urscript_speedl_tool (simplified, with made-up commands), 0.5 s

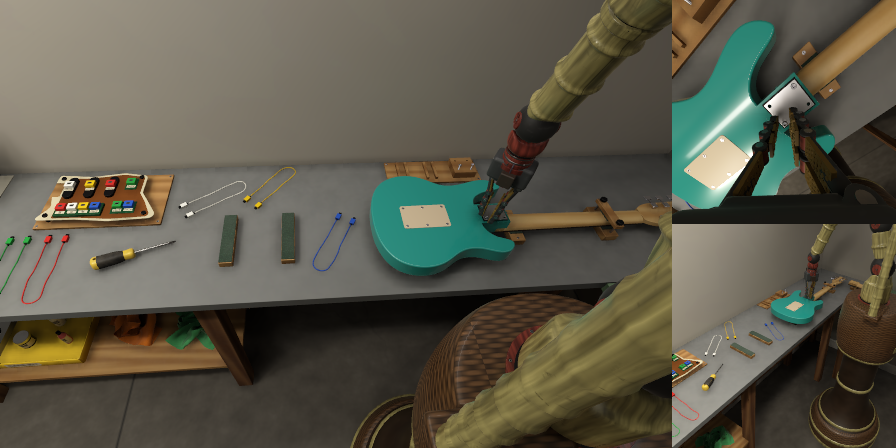R 422 729 630, 0 100 0, 83 0 -56, 17. Base. Camera 832, 2 78 62, 100 -3 0

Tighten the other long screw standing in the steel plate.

speedl(in_tool([0.002, -0.001, 0.002, 0.00, 0.00, -0.29]), a=5)
rq_move(254)
set_base([0.000, 0.000, 0.000])
